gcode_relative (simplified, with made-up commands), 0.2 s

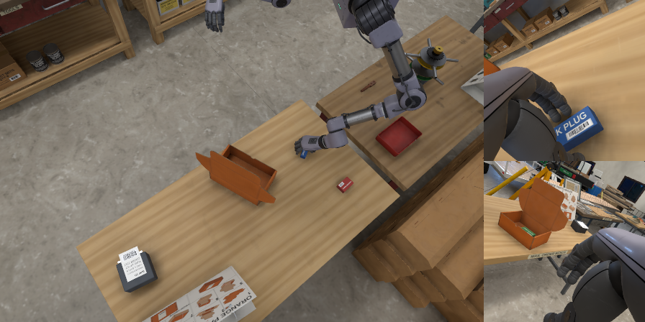R 511 -168 1126, -11 29 -95, 36 90 24, 46, tips 15 16 124, 23 77 126, 5 77 125, -14 77 122, -35 78 110. L 155 364 817, 0 0 -100, -86 50 0, 48, tips 15 -15 124, 23 -78 126, 5 -79 125, -14 -79 121, -35 -79 109. Base. Camera 643 1031 2190, -11 -42 -90, -99 15 5

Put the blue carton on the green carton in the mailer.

T1 G91 G1 X0.0 Y0.0 Z0.0 A0.0 B0.0 C0.0 S46.1
T2 G91 G1 X0.0 Y0.0 Z0.0 A0.0 B0.0 C0.0 S39.8
T2 M100 (thumb) -0.1 -5.1 0.0
T2 M100 (index) -1.2 5.2 0.0
T2 M100 (middle) 0.0 5.0 0.0
T2 M100 (ring) 0.4 5.5 0.0
T2 M100 (little) 1.0 4.7 0.1
